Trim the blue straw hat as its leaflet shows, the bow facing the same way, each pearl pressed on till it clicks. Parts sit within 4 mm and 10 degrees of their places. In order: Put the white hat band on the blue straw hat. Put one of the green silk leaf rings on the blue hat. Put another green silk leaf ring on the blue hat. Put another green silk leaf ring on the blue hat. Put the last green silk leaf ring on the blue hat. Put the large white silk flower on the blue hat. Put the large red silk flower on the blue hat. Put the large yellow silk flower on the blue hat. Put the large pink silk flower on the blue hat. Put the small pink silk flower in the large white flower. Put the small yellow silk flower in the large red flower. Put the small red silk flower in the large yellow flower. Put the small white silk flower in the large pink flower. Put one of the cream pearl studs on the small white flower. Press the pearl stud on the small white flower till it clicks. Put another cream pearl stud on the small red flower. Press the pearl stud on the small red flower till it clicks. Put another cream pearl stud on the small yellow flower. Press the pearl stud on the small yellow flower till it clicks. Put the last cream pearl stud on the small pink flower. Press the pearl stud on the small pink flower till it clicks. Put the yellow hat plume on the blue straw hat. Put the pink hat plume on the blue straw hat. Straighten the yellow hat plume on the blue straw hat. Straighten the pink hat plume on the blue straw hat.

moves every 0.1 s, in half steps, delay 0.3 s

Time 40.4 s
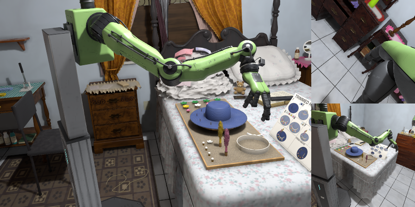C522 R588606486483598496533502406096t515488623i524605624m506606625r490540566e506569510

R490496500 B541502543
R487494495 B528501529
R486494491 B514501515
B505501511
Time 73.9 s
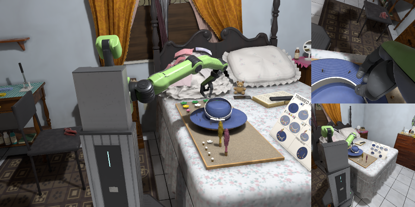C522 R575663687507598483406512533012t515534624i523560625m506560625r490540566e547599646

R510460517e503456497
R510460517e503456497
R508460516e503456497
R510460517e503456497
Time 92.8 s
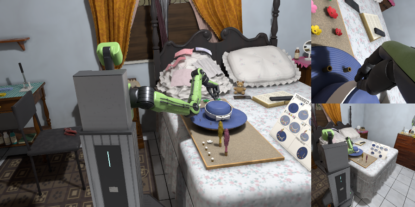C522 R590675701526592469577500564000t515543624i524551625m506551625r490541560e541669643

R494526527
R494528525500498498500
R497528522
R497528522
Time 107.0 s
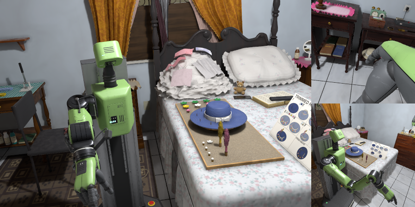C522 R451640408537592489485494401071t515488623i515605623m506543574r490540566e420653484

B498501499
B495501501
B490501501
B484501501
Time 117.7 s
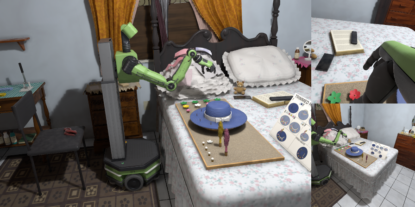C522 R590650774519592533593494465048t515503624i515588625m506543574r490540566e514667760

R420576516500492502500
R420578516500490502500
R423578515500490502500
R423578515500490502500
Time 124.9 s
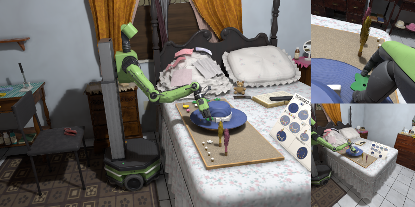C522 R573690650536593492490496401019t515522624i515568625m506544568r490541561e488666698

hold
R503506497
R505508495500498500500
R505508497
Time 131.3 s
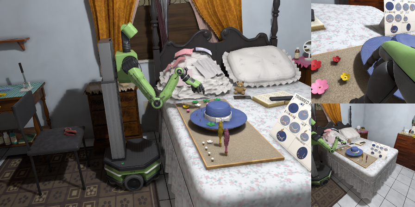C522 R568678748527593526578495438044t515506624i515587625m506543574r490540566e488691737

R495546600502464500500
R494556597500466500500
R494570585500470500500
R496582571500476500500
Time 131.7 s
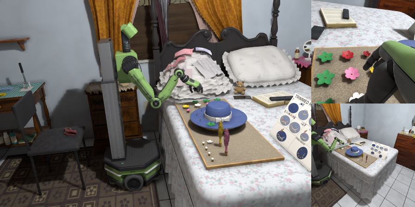C522 R567685768519593532591495460044t515506624i515587625m506543574r490540566e485695752

R496584544
R497578522
R499564506
R500546502
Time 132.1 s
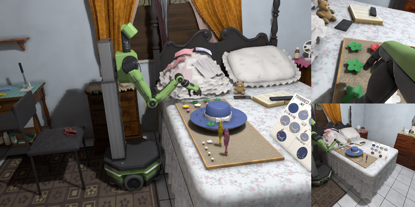C522 R566699784512593535598495479044t515506624i515587625m506543574r490540566e477699766

R500524500
hold
R500502498500500500500
hold
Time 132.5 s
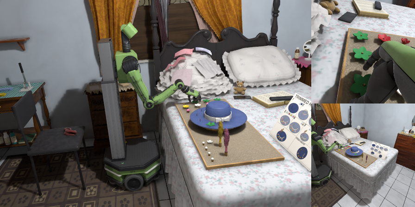C522 R565710786512593536598495479044t515506624i515587625m506543574r490540566e470701767

hold
R500502500
R502502500t500509500i500491500
Rt500513500i500488500
R502504499t500512500i500488500
Rt500510500i500488500
Rt500508500i500488500
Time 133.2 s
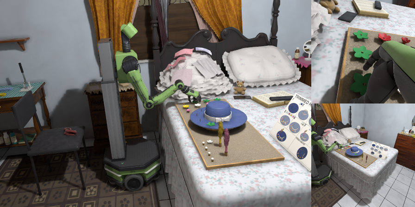C522 R565711785512593536598495479042t515508624i515586625m506543574r490540566e470701767

R500502500t500508500i500488500
Rt500499500i500498499
Rt501503499i501495498m500500499r500500498
Rm500500497r500500497
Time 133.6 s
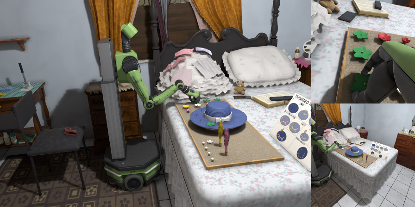C522 R566711785512593536598495479021t515521624i515571626m506543574r490540566e470701767

Rt501508499i501494499
Rm500500497r500500497
R500490498t500506499m500500497r500500497
R499466494500502500500t500504499i500495499m500500497
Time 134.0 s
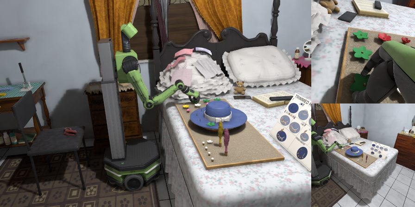C522 R566711785512593536598495479021t515520624i515568625m506543573r490540565e470701767

R494448472500508500500r500501498
R486446439500518500500
R478456411500528500500r500501500
R472468399500534500500i500496500
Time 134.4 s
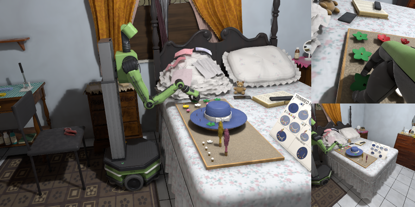C522 R566708785512593536598495479020t515521624i516569625m506544569r490540561e471701767

R471478397500536500500m500500501
R473486397500538500500
R476490400500538502500
R478492402500538502500
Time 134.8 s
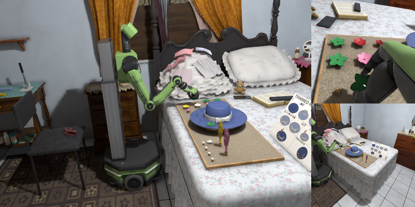C522 R562698769519592533592495462020t515521624i515568625m506543568r490541560e472702755

R483492408500538500500
R485494408500538500500t499503500
R488492411498538500500r500500501
R492492412498538501500
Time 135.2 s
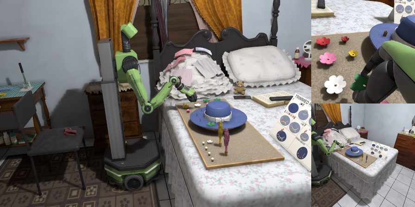C522 R556695749527592527579495439019t515522624i515568626m507543569r490542561e469701737

R493494414500538502500
R497494417500538500500
R498494419500538500500
R501492418500538502500
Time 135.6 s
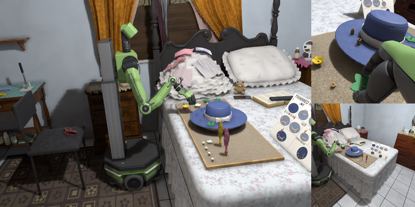C522 R554693731533592519560495420019t514522624i515568626m507543569r490542561e467696721

R505492419498538501500
R507492417498538500500
R509494416500538500500
R513492411500538500500
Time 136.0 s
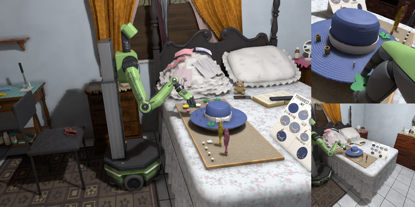C522 R553692714536593510536496407019t514522624i515568626m507543569r490542561e468690710

R516492405498538500500
R516492399498536500500
R516496397500534500500
R516502399500530500500
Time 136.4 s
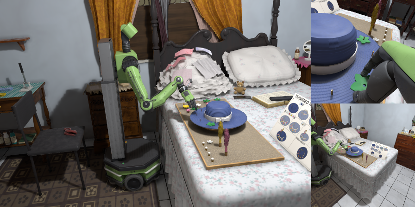C522 R555690696538593500510496401019t514522624i515568626m507543569r490542561e472683703

R515510411500524500500
R510518432500514500500
R505518460498506500500
R500512484498502500500
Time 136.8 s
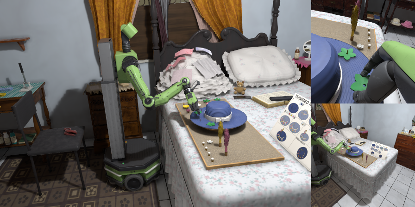C522 R559689675536593491486496401019t514522624i515568626m507543569r490542561e477676699

hold
hold
hold
hold
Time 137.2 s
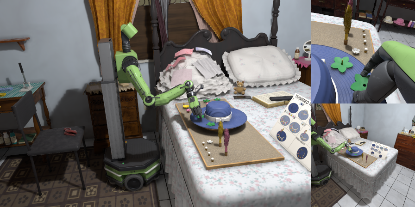C522 R560691665535593488479495402019t514522624i515568626m507543569r490542561e478674697

R502502500
hold
hold
R501502502
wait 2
R502506499
R502510499t501503500
R502508499
hold
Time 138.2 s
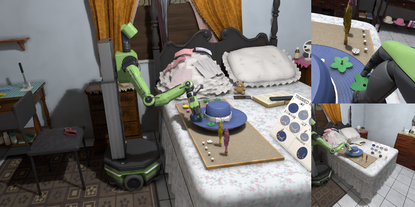C522 R560691665535593488479495402019t514522624i515568626m507543569r490542561e478674697

hold
R500504500
R499506498
R500512498
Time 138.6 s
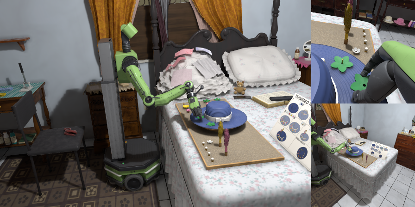C522 R560692665536593488479495402019t515522624i515568626m507543569r490542561e478674697

R500518500500500500500
R501524502500498500500
R502524500
R502516500
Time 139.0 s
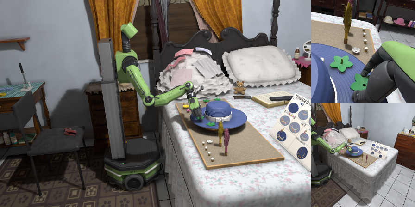C522 R560693665536593488479495402019t515522624i515568626m507543569r490542561e477674697

hold
hold
hold
Rt500501500i500498500
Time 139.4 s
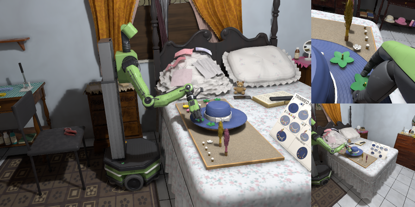C522 R560697665536593488480495402018t515522624i515568626m507543569r490542561e476675698

Rt500499500i500499500
Rt500498500i500501500
Rt500497500i500503500
Rt500496500i500504500
Rt500492500i500510500m500500501r500500501
Rt500482499i500516499m500500502r500499503
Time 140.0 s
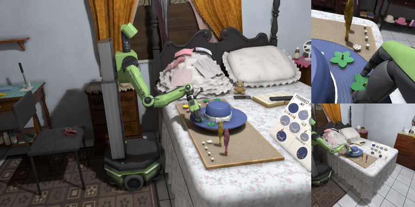C522 R560697665536593488480496402020t515521624i515568626m507543569r490542561e476675698

Rt500480499i500515499m500500504r500499503
Rt499482499m500500504r500499503
Rt499494500i500503500
R501490502t500505500m500500502
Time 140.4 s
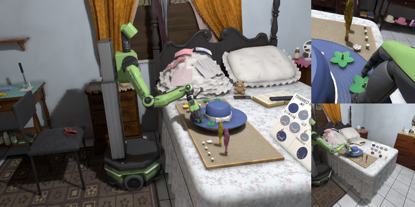C522 R560697665536593488480496402032t515514624i515579626m507543570r490541563e476675698

R501466506500502500500t500508500r500500501
R502450527500498500500t500507500
R502452560500486500500
R502466589500474500500
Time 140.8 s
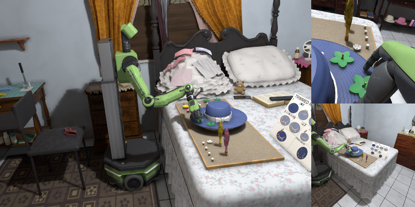C522 R560696665536593488480495402051t515500624i515588625m507543574r490540565e476675698

R501480599500468500500
R501492599500466500500
R504498596500464500500
R505502592500464500500
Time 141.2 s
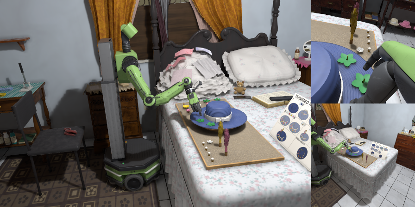C522 R560687675537593491488495401044t515506624i515587625m507543574r490540566e478675699

R506504590500464500500
R508504588500464500500
R510506587500462500500
R511506585500464500500
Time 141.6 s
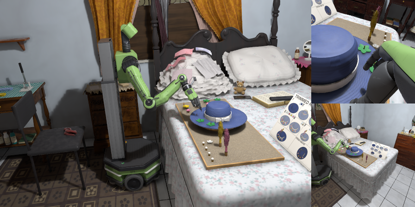C522 R561685695538593500513495401044t515506624i515587625m507543574r490540566e477681704

R513506585502464500500
R517504586502464500500
R519504587500464500500
R521504587500464500500
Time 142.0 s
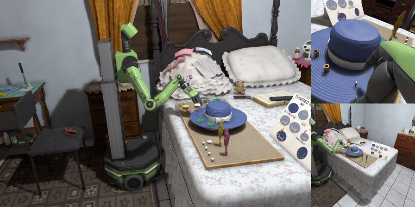C522 R562686712537593510538495408044t515506624i515587625m507543574r490540566e477687712

R524504590500464500500
R528504591500464500500
R531506594500464500500
R535504595500464500500
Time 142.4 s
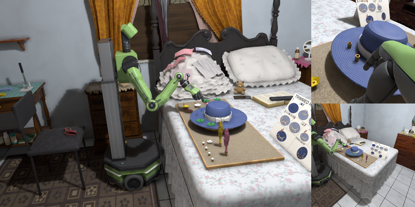C522 R566686729532593519560495420044t515506624i515587625m507543574r490540566e480692724

R541506598500464500500
R543506598500466498500
R544510601500466498500
R545518599500468500500
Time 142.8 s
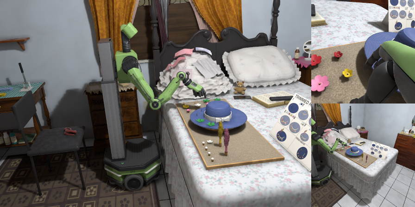C522 R572686748526593527579496439044t515506624i515587625m507543574r490540566e485694739

R545528597500470500500
R539544587500474498500
R532564575500480498500
R523576553502488500500
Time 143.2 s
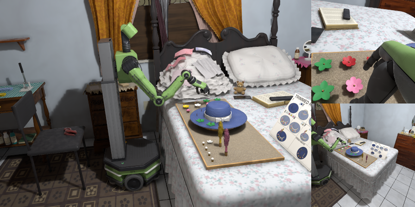C522 R581688768519593532591495460044t515506624i515587625m507543574r490540566e491691755

R512578527
R504570509
R500554500500500498500
R500534498
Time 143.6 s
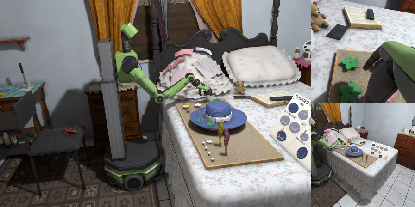C522 R588699784514593535596496474044t515506624i515587625m507543574r490540566e492690764

hold
hold
hold
hold
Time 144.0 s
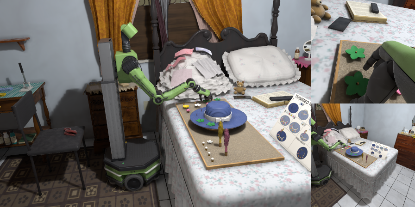C522 R588710785514593535597495475044t515506624i515587625m507543574r490540566e489692765

hold
hold
R499502498
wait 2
R502502500500500500500
hold
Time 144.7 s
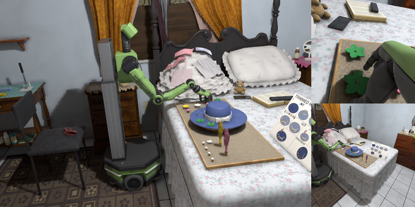C522 R588711784514593535597495474044t515506624i515587625m507543574r490540566e488693765

R500502500t500505501i500496500
Rt500513501i500488500
Rt500512500
Rt500509500i500488500
Rt500508500i500488500
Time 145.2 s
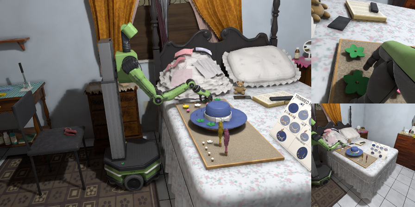C522 R588711784514593535597495474043t515507624i515587625m507543574r490540566e488692764

Rt500508500i500488500
Rt501510500i501487500
Rt501502499i501496499
Rt501504499i502494498m500500497r500500497
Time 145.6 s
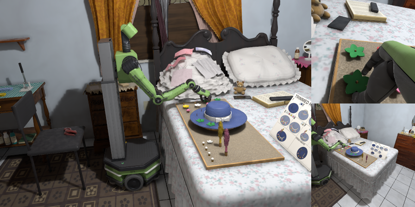C522 R588711784514593535597495474023t515520625i515572626m507543574r490540566e488693764

Rt500504498i501495497
Rm500500497r500500497
Rm500500497r500500497
hold
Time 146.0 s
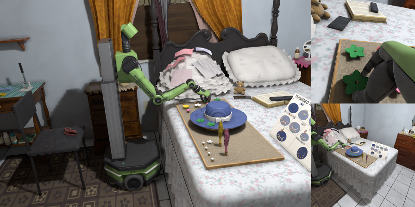C522 R588711784514593535597495474020t515521625i515569626m507543574r490540566e488693764

R500498500i500496500m500500497r500500497
R499478498t500503500i500497500m500500497r500501498
R494456490500502500500
R480446464500508500500t501504500i501495499r500501500
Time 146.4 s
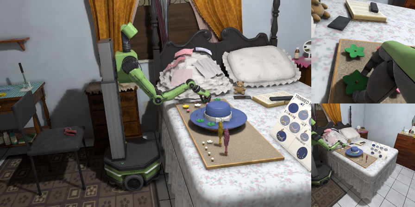C522 R588711784514593535597495474020t515521624i515568625m507543570r490540561e488693764

R461448439500516500500m500500501
R449460420500522500500r500500501
R442472413500526502500
R441484410500528502500t500504499
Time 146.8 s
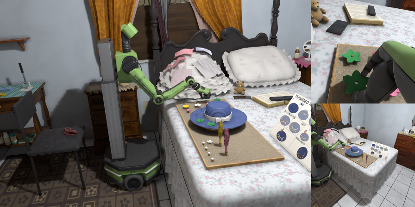C522 R587703782515593535596495472020t515521624i515568625m507543567r490541560e489692763

R441488408500530502500
R444488407500534500500
R450490406500536500500m500500501r500500501
R456490406500536502500
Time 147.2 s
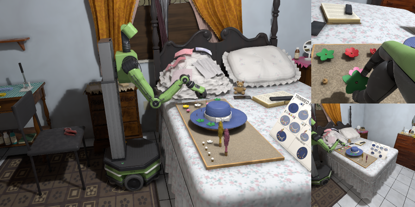C522 R575696765521593532590495456019t515522624i515568625m507543568r490541560e483696752

R462492407500536502500
R467492412500536502500
R473492416500536500500
R476490416500538500500
